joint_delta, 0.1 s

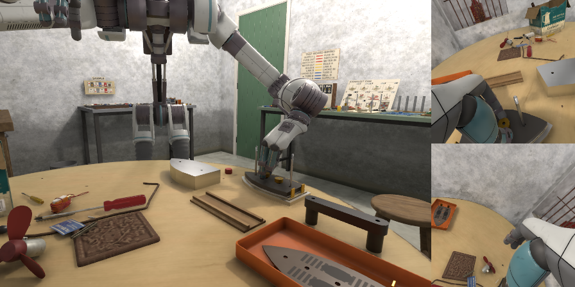R joints 82 58 -52 131 -126 93 -119, 613 -212 422, 0 0 -100, 100 0 0, 119, tips 21 -14 152, 30 130 154, 6 130 155. L joints 31 48 -24 99 78 -63 -30, 579 276 52, -19 -16 -97, -65 76 1, 7, tips 23 -38 153, 24 -77 154, 9 -54 83. Torso joints 503. Base. Camera 1235 -54 291, -95 25 -21, 25 97 0

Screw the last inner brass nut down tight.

R500500500499501499499500i500500500m500500500 L605471431407590343259493t499492498i501509497m500500497 B500500500
